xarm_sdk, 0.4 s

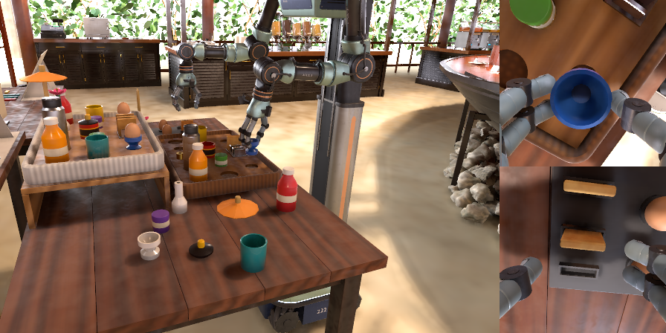R 444 -350 890, 0 0 -100, 98 18 0, 68, tips 0 -43 145, 12 42 147, -12 42 146. L 342 189 887, 10 -18 -98, -87 -50 0, 42, tips 0 30 145, 12 -30 147, -12 -29 147. Base. Camera 780 1272 1259, -34 -86 -37, -93 36 3
right.set_servo_cartesian([443.8, -349.9, 889.8, 179.8, -0.2, 100.6])
right.set_gripper_position(456)
right.move_thumb(0.0, -42.8, 145.3)
right.move_index(11.5, 42.2, 146.8)
right.move_middle(-11.5, 41.5, 146.3)
left.set_servo_cartesian([342.0, 189.1, 887.2, 179.9, -11.9, -59.9])
left.set_gripper_position(284)
left.move_thumb(0.0, 29.7, 145.2)
left.move_index(11.5, -29.8, 146.7)
left.move_middle(-11.5, -29.1, 146.5)
base.move(0.0, 0.0, 0.0)

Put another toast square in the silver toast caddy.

right.set_servo_cartesian([443.9, -354.0, 888.2, 179.8, -0.3, 100.6])
right.set_gripper_position(458)
right.move_thumb(0.0, -43.1, 145.3)
right.move_index(11.5, 42.7, 146.8)
right.move_middle(-11.5, 41.6, 146.4)
left.set_servo_cartesian([342.3, 185.2, 888.3, 179.9, -11.8, -59.9])
left.set_gripper_position(185)
left.move_thumb(0.0, 22.8, 143.6)
left.move_index(11.5, -23.9, 145.8)
left.move_middle(-11.5, -24.3, 145.6)
base.move(0.2, -0.4, 0.0)
